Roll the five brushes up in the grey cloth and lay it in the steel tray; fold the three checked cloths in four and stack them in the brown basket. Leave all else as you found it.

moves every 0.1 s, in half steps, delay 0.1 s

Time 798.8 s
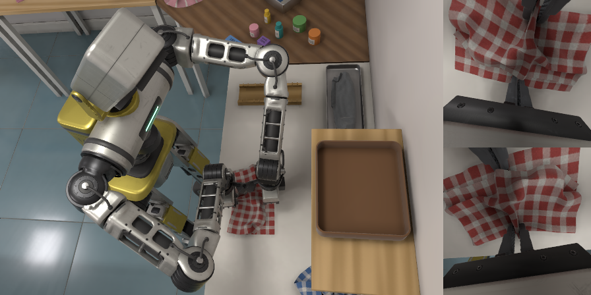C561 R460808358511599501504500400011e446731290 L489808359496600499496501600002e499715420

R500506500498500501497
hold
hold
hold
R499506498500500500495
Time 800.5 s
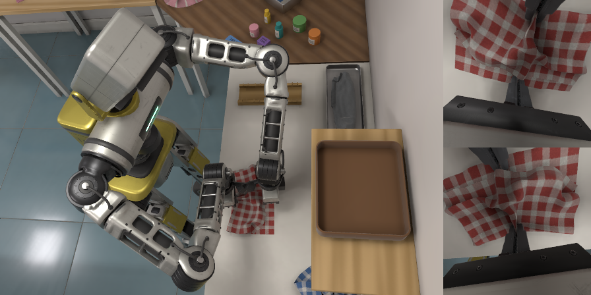C561 R460808358511599500504500400004e446731290 L489808359496600499496500600002e499715420

R500484500501500497500 L500482500
R500476500 L500474500501500497500
R500472500 L500468500
R502470499499500498500 L499466498
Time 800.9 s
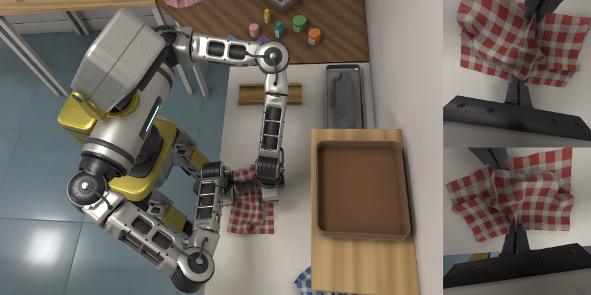C561 R460804358512599501504500400003e446729289 L488804360496600500496500600002e500713421

R502470499499498498500 L500466500
R502470499501498497500 L498466501502498499500
R502468499 L500464500501498497500
R501468497499498498500 L500464500499498498500
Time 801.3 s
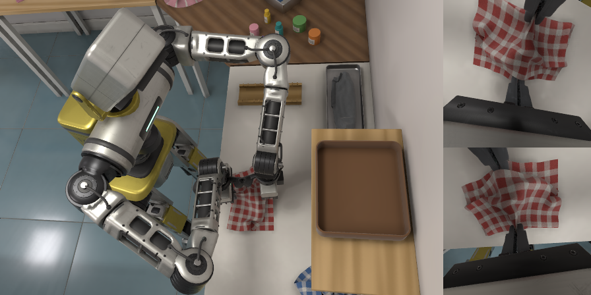C561 R460796358514599501505500400003e447725287 L488795359498600500495500600002e500707423

R501468497 L502466499e502474504
R503468496501496497500 L501466497502496499500
R500468496 L501466497502496499500
R501468493499496498500 L500466500499496498500
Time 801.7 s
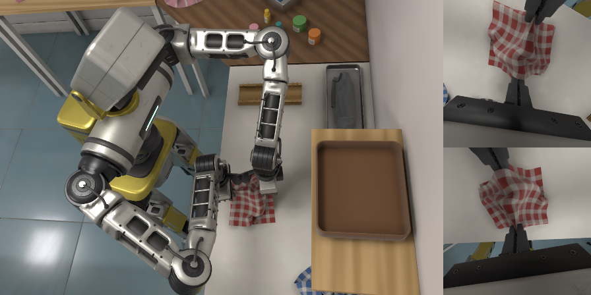C561 R460790357515599501507500400003e447721286 L488788359498600501493499600002e500703423

R502468495499494498500e502474490 L502464499499494498500
R502468495502494499500e500470491 L502464499
R502466495502496499500e497476490 L502464499502496499500
R502466495499496498500 L500466500500494500500
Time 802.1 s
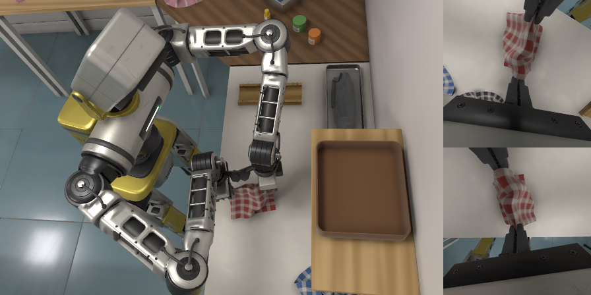C561 R461783356516599502511501401003e447716284 L489780359499600500490500599002e500699425

R502468495499494498500 L500466500500494500500
R502468495499494498500 L502466499500494500500
R502466495501496497500 L502466499501496497500
R502468495501496497500 L502466499501496497500e496472500
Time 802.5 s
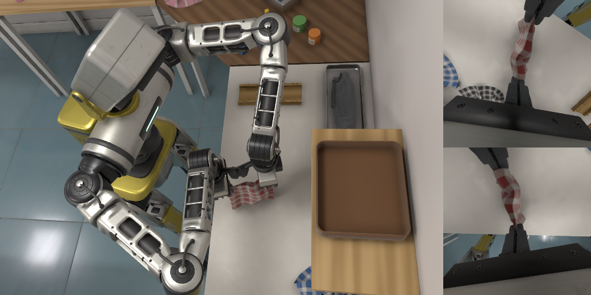C561 R461775355517598503515500401003e446712282 L489773359500600500485500599002e500694426

R502470495499496498500 L499466498500496500500
R501474497500496500500 L499472498500496500500
R501480497500496500500 L502478499
R501486497 L502486499500498500500
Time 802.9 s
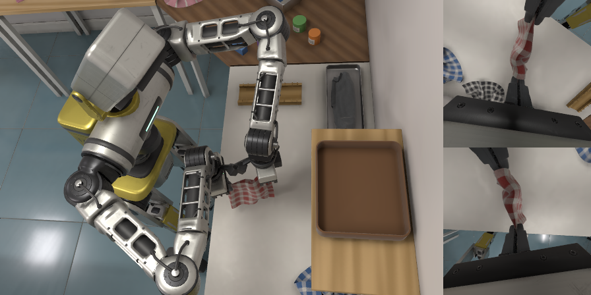C561 R461769354518598504517500402003e445708281 L489766359501600500483500599002e499690426

R501490497 L502492499500498500500
L500496500
L500498500
hold
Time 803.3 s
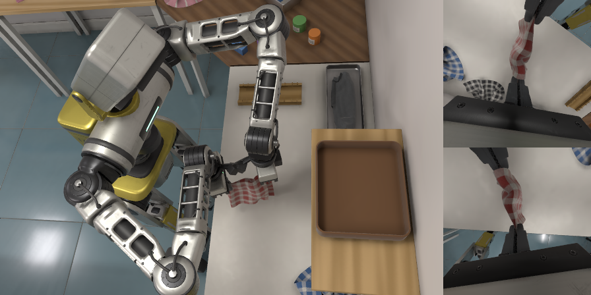C561 R461767353518598503518500402003e445706280 L489764359501600500482500598002e499689427

hold
hold
hold
R500500500500498500500
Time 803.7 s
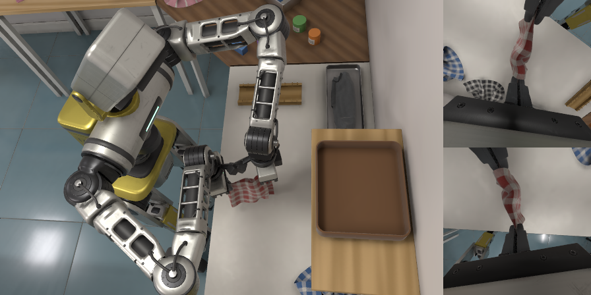C561 R461767353518598503518500402003e445706280 L489764359501600500482500598002e499689427

hold
hold
hold
hold
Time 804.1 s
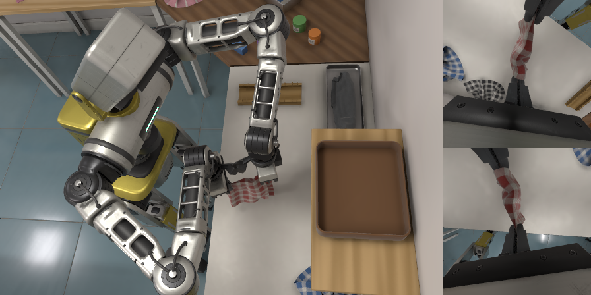C561 R461767353518598504519500402003e444706280 L489764359501600500482500598002e499689427

hold
hold
hold
hold
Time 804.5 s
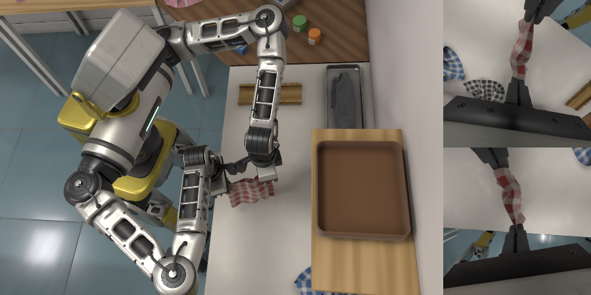C561 R461767353518598504519500402003e444706280 L489764359501600500482500598002e499689427

hold
hold
hold
hold
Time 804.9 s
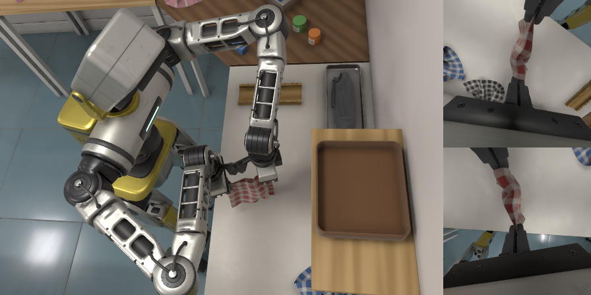C561 R461767353518598504519500402003e444706280 L489764359501600500482500598002e499689427

hold
hold
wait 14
R499496498500498500500 L498496501500496500500
R500490496500494500500 L498490501500492500500
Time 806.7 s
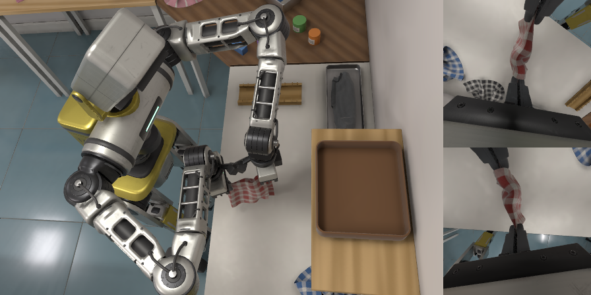C561 R461767353518598504519500402003e444706280 L489764359501600500482500598002e499689427

R502482490500488500500 L496480500499488498500
R501474484500482500500 L493474499499482498500
R500466479500476500500 L491466500500476500500
R500460478500472500500 L491460500500474500500
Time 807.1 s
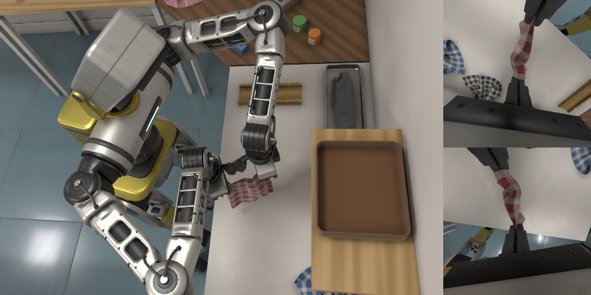C561 R462763351518598506529500404003e442704277 L488760359502600500471500596002e499686427

R500456475499470498500e465466473 L489454501502472499500
R502454474499470498500 L489454501502470499500e488464499
R505452475500470500500 L490452498500468500500
R508450476500470500500 L492450497500470500500
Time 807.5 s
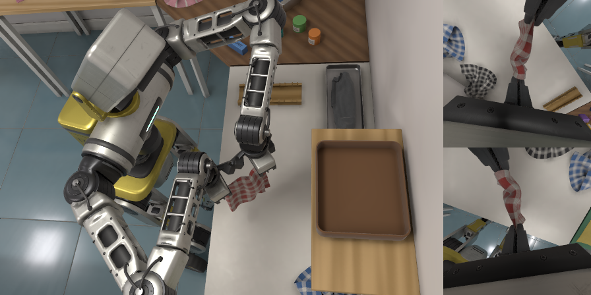C561 R462753345517598509550500413003e434697271 L486750359502600501451500587002e497680428

R512450476500470500500 L496450497500470500500
R516448475499470498500 L498448496499472498500
R520446478496472497500 L500444496496472497500
R523442479496474497500 L503442496498472496500
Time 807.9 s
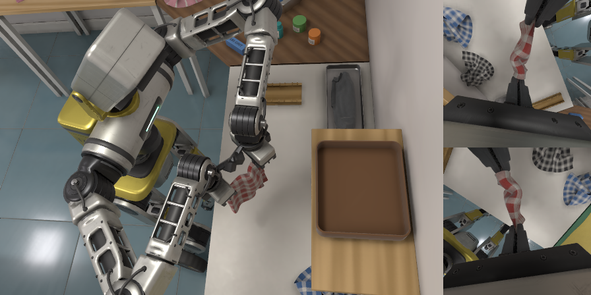C561 R465741340515598513568499426003e428694267 L485738358503600501433502574002e495674428

R523442479499474498500 L504442495499474498500e482466500
R525442478498472496500 L503444494499474498500e481466499
R525444480498472496500 L503442494499474498500e484470499
R525444482496474497500 L503442494498474496500e483472498
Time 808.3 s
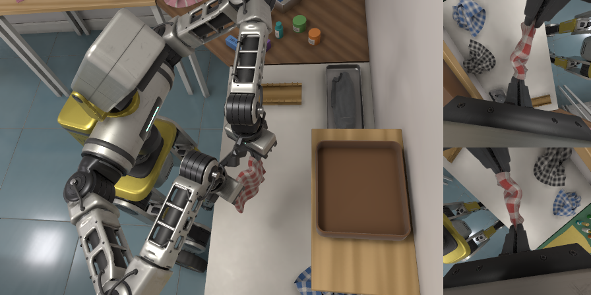C561 R470728335515598514581496442003e426690267 L486726357505600500419504559002e491667429

R525444480496474497500 L506444494498474496500e481472499
R525444480498474496500 L506444494496474497500e481474499
R530446480498476496500 L511446494496474497500e482476496
R535452481498476496500 L517452493498476496500e485480492
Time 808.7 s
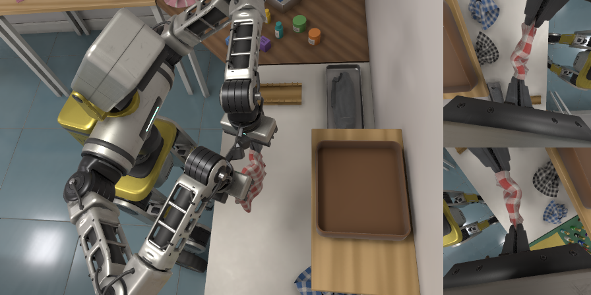C561 R475716331514598516591494458003e426686268 L487713356507600499409507541002e487661428

R543458484498478496500 L525458491500480496500e487484489
R549464486497480495500 L531464490500480496500e489488488
R553468485499482494500 L538468491497482495500e492490489
R559472487499484494500 L543472491497484495500e493494488
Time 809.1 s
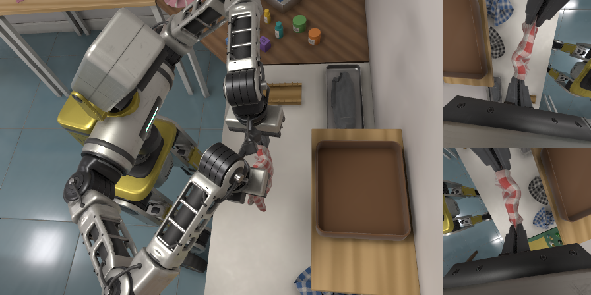C561 R485707327514598516596491474003e430683271 L493704354510600500404510526002e484657426

R561474486498484492500 L545474492499484494500e493496483
R559476487498484492500 L545476492499484494500e492498481
R557478488499488494500 L545478490499486494500e494498480
R553480490499490494500 L543482491499490494500e496500480
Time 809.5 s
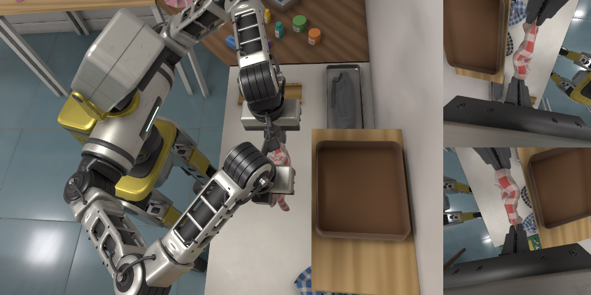C561 R498701324516597518598486485003e436681277 L502698352514599500402514515002e483657423

R550486492499492494500 L542488494499492494500
R545492495499494494500 L540492495499494494500
R540496495499496494500 L536496495499496494500
R536500495499500494500 L534498496
